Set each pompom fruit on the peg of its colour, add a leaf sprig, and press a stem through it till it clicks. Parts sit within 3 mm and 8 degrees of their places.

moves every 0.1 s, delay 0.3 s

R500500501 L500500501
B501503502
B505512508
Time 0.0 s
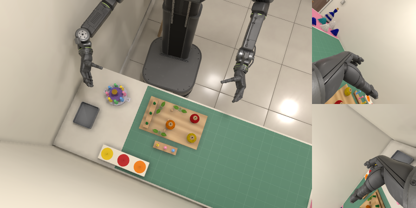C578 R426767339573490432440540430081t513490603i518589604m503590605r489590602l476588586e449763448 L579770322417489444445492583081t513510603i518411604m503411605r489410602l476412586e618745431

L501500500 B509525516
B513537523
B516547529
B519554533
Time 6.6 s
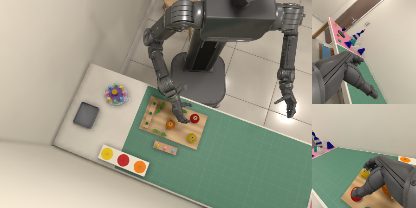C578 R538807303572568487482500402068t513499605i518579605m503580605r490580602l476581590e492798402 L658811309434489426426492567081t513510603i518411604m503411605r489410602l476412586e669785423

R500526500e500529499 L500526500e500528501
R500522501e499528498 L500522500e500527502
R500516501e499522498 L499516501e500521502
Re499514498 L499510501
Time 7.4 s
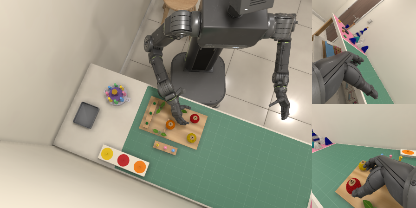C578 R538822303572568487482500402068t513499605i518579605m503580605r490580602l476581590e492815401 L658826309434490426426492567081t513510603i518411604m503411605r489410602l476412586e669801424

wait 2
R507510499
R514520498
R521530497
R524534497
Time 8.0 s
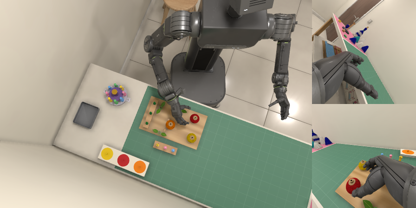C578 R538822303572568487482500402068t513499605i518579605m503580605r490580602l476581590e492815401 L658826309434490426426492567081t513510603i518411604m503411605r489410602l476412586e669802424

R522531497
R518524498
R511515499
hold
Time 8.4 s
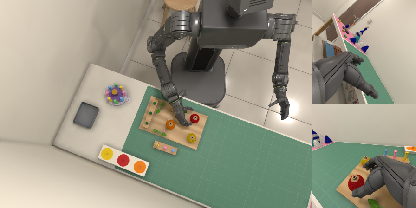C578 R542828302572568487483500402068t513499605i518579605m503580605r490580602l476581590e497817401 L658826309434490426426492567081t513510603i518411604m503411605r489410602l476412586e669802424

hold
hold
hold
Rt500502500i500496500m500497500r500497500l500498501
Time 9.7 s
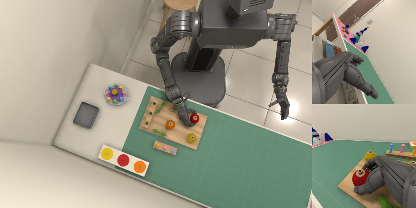C578 R548836301572568487482500402050t513508605i518570605m503570605r490570602l477571592e501819401 L658826309434490426426492567081t513510603i518411604m503411605r489410602l476412586e669802424

R500490500t501513498i499490499r500495500l500496500
R498477499t500508499i499492500m500495500
R495465498t501505500i499495500m500496500r500497500
R486458494500503500500t500502500i500496500m500498500
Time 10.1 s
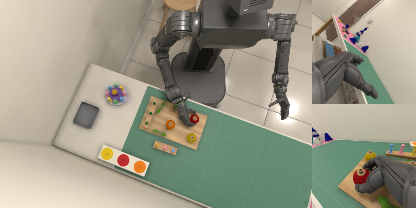C578 R548836301572568487483500402043t513513604i518569605m503569605r490565602l477567592e501819401 L658826309434490426426492567081t513510603i518411604m503411605r489410602l476412586e669802424

R478456489500507500500t500501500i500498500
R470464484500513500500t500501500
R464474481500519500500t500501500i500499500
R459485478500522500500t501500500
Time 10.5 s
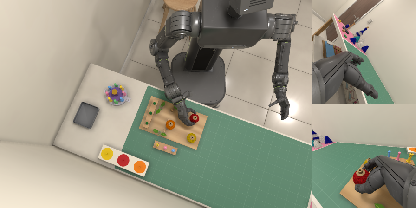C578 R545825300572568486481500402042t513512604i517567605m503567605r490562602l477564592e499819399 L658826309434489426426492567081t513510603i518411604m503411605r489410602l476412586e669802424

R454492476500524500500
R450496474500525500500t500499500i501500500m500500499
R449499472500525500500t499500500m500501500
R448500472500525500500
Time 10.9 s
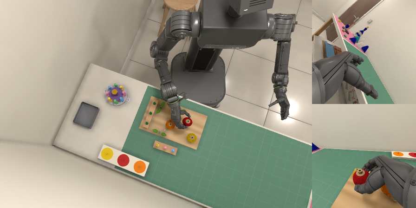C578 R534817293568568473462500407043t513511605i517567605m503567605r490562602l477564592e500819395 L658826309434490426426492567081t513510603i518411604m503411605r489410602l476412586e669802424

R448501472500525500500t500502500i500499500m500499500r500499500l500498500
R448501472500525500500r500504500l500504500
R449501472500526500500r500499500l500499500e503498476
R449500471500526501500m500499500e500497474
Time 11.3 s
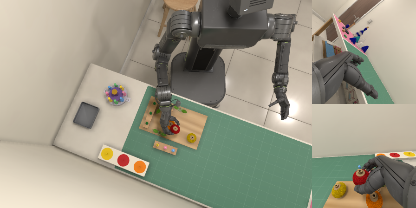C578 R517817284558568456439501421045t512510605i518568605m503567605r490562602l477564592e503820390 L658826309434490426426492567081t513510603i518411604m503411605r489410602l476412586e669802424

R448500471499526501500
R448500471499525501500
R449500471500525500500t500501500e504494466
R450500471500525500500e497490465
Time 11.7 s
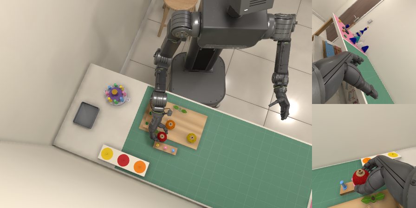C578 R503817275546568443422501438044t513510605i518567605m503567605r490562602l477564592e505820383 L658826309434490426426492567081t513510603i518411604m503411605r489410602l476412586e669802424

R450500471500525501500e496488463
R449500471500525501500e499486461
R449499471500525501500e502484457
R449499470500526501500e503480455
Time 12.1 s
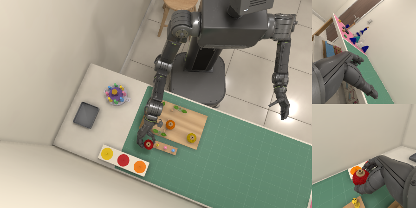C578 R484817264527568432407501464044t513510605i518567605m503567605r490561602l477563592e506818373 L658826309434490426426492567081t513510603i518411604m503411605r489410602l476412586e669802424

R451500471500525501500
R456504473500525501500
R462509477500523500500
R471517482500517500500
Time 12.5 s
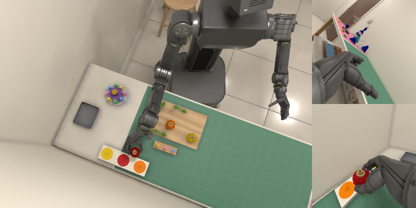C578 R467817254507568427400501491044t513510605i518567605m503567605r490561602l477563592e505813360 L658826309434490426426492567081t513510603i518411604m503411605r489410602l476412586e669802424

R479522487500510501500
R486527493500505501500
R491527496
R495520499
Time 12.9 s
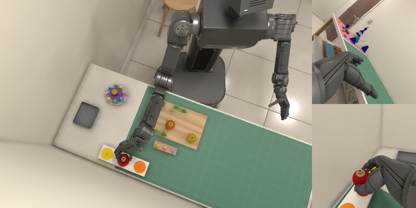C578 R454820247490568427401501514044t513510605i518567605m503567605r490561602l477563592e506806347 L658826309434490426426492567081t513510603i518411604m503411605r489410602l476412586e669801424

R498512500
hold
hold
hold
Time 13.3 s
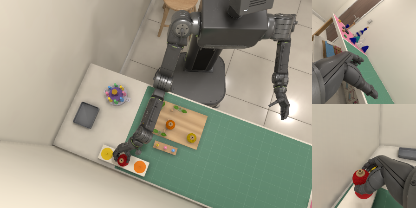C578 R451828245488568428401500517045t513510605i518567605m503567605r490561602l477563592e505803344 L658826309434490426426492567081t513510603i518411604m503411605r489410602l476412586e669801424

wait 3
R500498502
hold
hold
R500499501
hold
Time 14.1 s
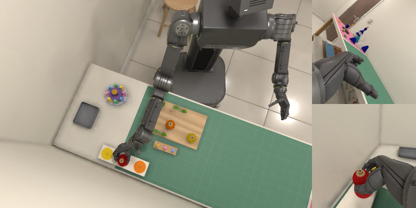C578 R451829245488568428401500517045t513510605i518567605m503567605r490561602l477563592e505803344 L658826309434490426426492567081t513510603i518411604m503411605r489410602l476412586e669801424

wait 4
R500501501
R500503501
R500507502501500499500
R500509502
R500511501
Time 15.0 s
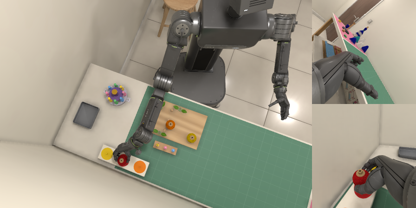C578 R451829245488568428401500517045t513510605i518567605m503567605r490561602l477563592e505803344 L658826309434490426426492567081t513510603i518411604m503411605r489410602l476412586e669801424

R500511501500500500500
R500508501
hold
hold
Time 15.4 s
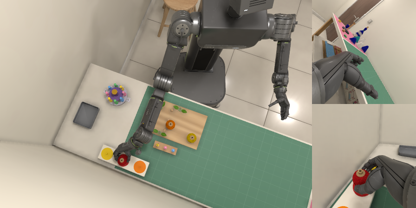C578 R451832245488569428401501517045t513510605i518567605m503567605r490561602l477563592e505803344 L658826309434490426426492567081t513510603i518411604m503411605r489410602l476412586e669801424

hold
hold
Rt500501500
Rt499500500i500500501m500499500
Rt500499500i500501500m500501500r500501500l500501500
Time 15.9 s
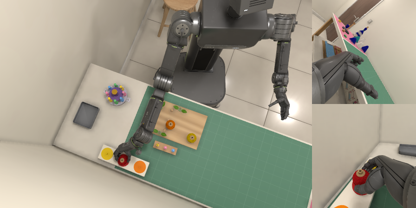C578 R451834245488569428401501517045t513510605i518567605m503567605r490561602l477563592e505803344 L658826309434490426426492567081t513510603i518411604m503411605r489410602l476412586e669801424

Rt500498500i500502500m500502500r500502500l500502500
Rt500497500i500503499m500503500r500503500l500503500
Rt500497500i500504500m500504500r500504500l500504500
Rt500492500i500508500m500509500r500513500l500513499
Rt500494500r500514500l500513498
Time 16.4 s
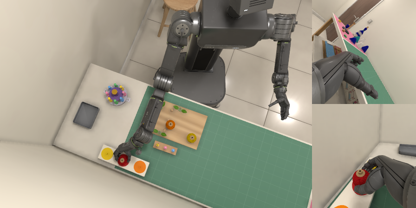C578 R451834245488569428401501517047t512509605i518568606m503568605r490562602l477564592e505803344 L658826309434490426426492567081t513510603i518411604m503411605r489410602l476412586e669801424

hold
Rl500503499
R501492504
R502480511
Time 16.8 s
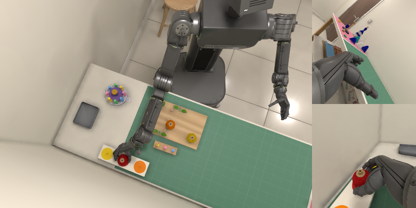C578 R451834245488569428401501517060t512502605i518576606m503575605r490573603l477576591e505803344 L658826309434490426426492567081t513510603i518411604m503411605r489410602l476412586e669801424

R509470521500499500500e501516521
R518466532500496500500e495523535
R531472540500492500500e496527545
R541482544500489500500e501528552
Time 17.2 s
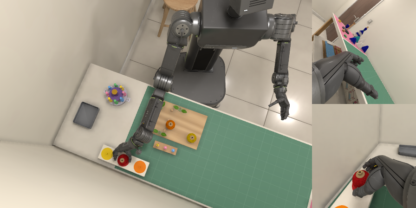C578 R451833246488569428401501517063t512501605i518577606m503577605r490578602l477578590e505804345 L658826309434490426426492567081t513510603i518411604m503411605r489410602l476412586e669801424

R547492546500487500500e507527554
R550497547500487500500e510524555
R551499548500486500500e505520557
R550499548499486500500e503515557
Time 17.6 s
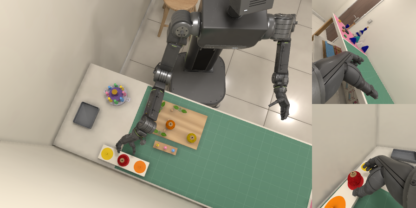C578 R459822257492569428401500511064t512501605i518577606m503577605r490578602l477579590e505812358 L658826309434490426426492567081t513510603i518411604m503411605r489410602l476412586e669801424

R550500548500486499500e497510557
R550500547500486499500e498506556
R551500547500487499500e500504555
R551500547500487499500
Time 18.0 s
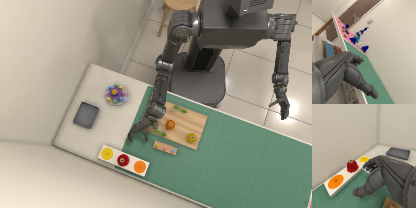C578 R475822272502569427400500497064t512501605i518577606m503577605r490578602l477579590e507819375 L658826309434490426426492567081t513510603i518411604m503411605r489410602l476412586e669802424

R552500545500486500500
R554500540500485500500
R550503534500486500500
R540509528500489499500e503494536
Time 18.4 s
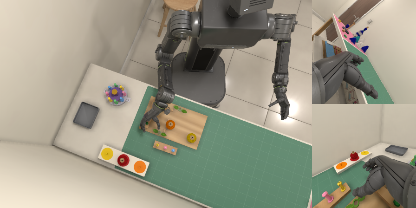C578 R489822285512568428401500484064t512501605i518577606m503577605r490578602l477579590e507821393 L658826309434490426426492567081t513510603i518411604m503411605r489410602l476412586e669802424

R527512521e496493527
R515510512
hold
R502502502
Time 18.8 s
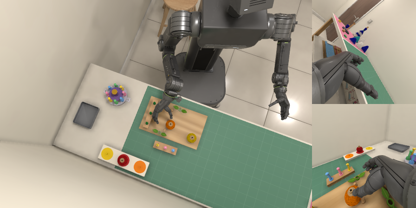C578 R508822299523569431405500468064t512501605i518577606m503577605r490578602l477579590e511820407 L658826309434489426426492567081t513510603i518411604m503411605r489410602l476412586e669802424

hold
hold
hold
hold
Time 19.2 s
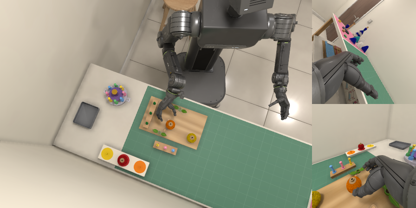C578 R511825302525568431406500466064t512501605i518577606m503577605r490578602l477579590e509819411 L658826309434489426426492567081t513510603i518411604m503411605r489410602l476412586e669801424

hold
R499500500
R499501499
hold
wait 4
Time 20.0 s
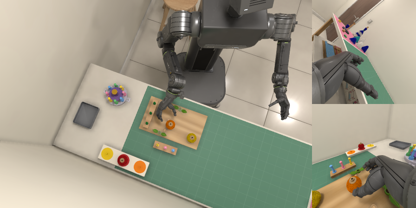C578 R511825301525568432406500466064t512501605i518577606m503577605r490578602l477579590e509819411 L658826309434489426426492567081t513510603i518411604m503411605r489410602l476412586e669801424

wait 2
R502507495
R504515489
R507522484499500500500e499503488
R508525481e493502485
R506524483e492502485
R505520486e497502488
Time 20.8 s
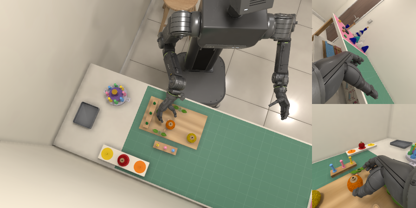C578 R512828299525568432406501466064t512501605i518577606m503577605r490578602l477579590e510819410 L658826309434489426426492567081t513510603i518411604m503411605r489410602l476412586e669801424

Re500501493
R501506496
hold
hold
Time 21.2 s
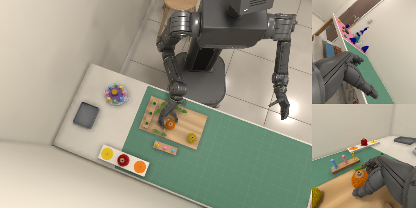C578 R514835294525568431406500466064t512501605i518577606m503577605r490578602l477579590e509820405 L658826309434490426426492567081t513510603i518411604m503411605r489410602l476412586e669802424

hold
Rt500502500i500498500m500497500r500498500l500498501
Rt500504500i500496500m500495500r500495500l500496502
Rm500495500
Rt500504500i500496500m500495500r500495500l500496501
Rt500504500i500496500m500495500r500495500l500495500
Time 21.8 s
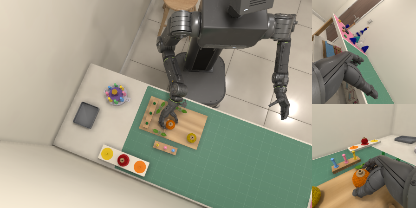C578 R515836293525568431406500466063t512501605i518577606m503577605r490577602l477579590e509820404 L658826309434490426426492567081t513510603i518411604m503411605r489410602l476412586e669802424

Rt500504500i500496500
Rt500504500i500497500m500498500
Rt501506500i500498500r500495500l500496500
Rt501515499i499494500m500496500r500496500
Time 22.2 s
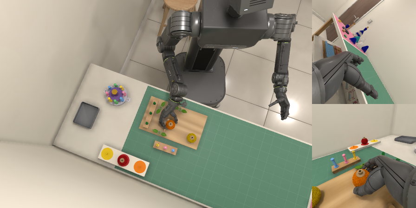C578 R515836293525568431406500466053t512506605i518572605m503571605r490571602l477573592e509820404 L658826309434490426426492567081t513510603i518411604m503411605r489410602l476412586e669802424

Rt501523497i499489499m500493499
R500499500m500492499
R500496500t500517497m500491498r500497500l500497500
R499490500t500510498i500492499m501492499r500496500l500496500
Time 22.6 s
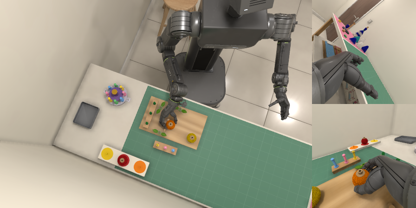C578 R515836293525568431406500466047t513510605i518569606m503570605r490566602l477568592e509820404 L658826309434489426426492567081t513510603i518411604m503411605r489410602l476412586e669802424

R498477498t500506499i500494499m501494499
R495464495t499503500i500496500
R488456485500503500500t499502500i500498500m500497500
R480455473500507500500t499501500i500499500e497502454
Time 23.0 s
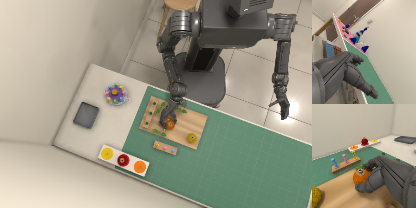C578 R515836293525568431406500466042t513513605i517568606m503569605r490564602l477566592e509820404 L658826309434489426426492567081t513510603i518411604m503411605r489410602l476412586e669802424

R471464460500511500500i500501500e499501443
R465477451500514500500t500501500e501498438
R461488446500515500500t500501500e504494438
R459494444500516500500m500499500e504490439
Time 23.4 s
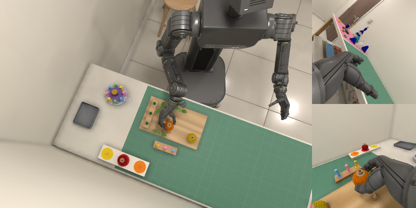C578 R512823289523568430405500468043t512511605i517566605m504567605r490562602l477563592e508821396 L658826309434489426426492567081t513510603i518411604m503411605r489410602l476412586e669802424

R459497443500516500500t501500500e504486440
R459499443500516500500e503482440
R458499443499516500500i500501500e503477440
R459500443499516500500e502472440
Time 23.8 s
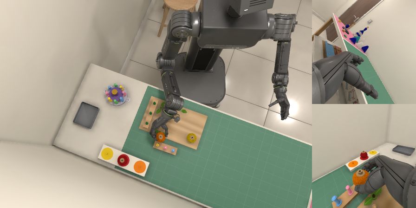C578 R501817275514568428402500481043t512511605i517567605m504567606r490562602l477563592e509820377 L658826309434490426426492567081t513510603i518411604m503411605r489410602l476412586e669801424

R460503445499516500500
R463508449500516500500
R470515460500512500500
R479522472500508500500
